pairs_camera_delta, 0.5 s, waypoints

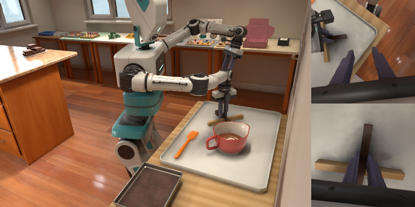R 389 76 1463, 7 89 44, 96 -18 23, 17. L 417 -177 1531, -26 90 34, -28 -41 87, 44. Base. Camera 762, -7 -90 -44

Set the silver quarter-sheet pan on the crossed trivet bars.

R: position x=+0 y=-2 z=-1 rotation rx=-0.1 ry=+0.0 rz=+0.0 grip=+21 | L: position x=+0 y=+0 z=+0 | base forward=+0 left=+0 turn_left=+0.0
